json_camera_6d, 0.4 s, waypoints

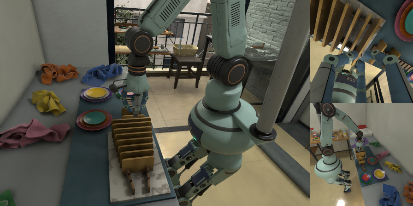R -74 27 699, -10 85 51, -21 -52 83, 17, tips 0 -17 147, 14 8 147, -15 8 146. Base. Camera 548, 9 -84 -53
{"arm": {"position": [-0.074, 0.027, 0.699], "rotation": [-0.972, 0.030, -0.233, -0.214, -0.523, 0.825], "gripper": 0.017, "thumb": [0.000, -0.017, 0.147], "index": [0.014, 0.008, 0.147], "middle": [-0.015, 0.008, 0.146]}, "base": [0.000, 0.000, 0.000]}

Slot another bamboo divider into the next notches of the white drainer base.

{"arm": {"position": [-0.089, 0.023, 0.777], "rotation": [-0.972, 0.038, -0.232, -0.215, -0.541, 0.813], "gripper": 0.017, "thumb": [0.000, -0.017, 0.147], "index": [0.014, 0.008, 0.147], "middle": [-0.015, 0.008, 0.147]}, "base": [0.000, 0.000, 0.000]}
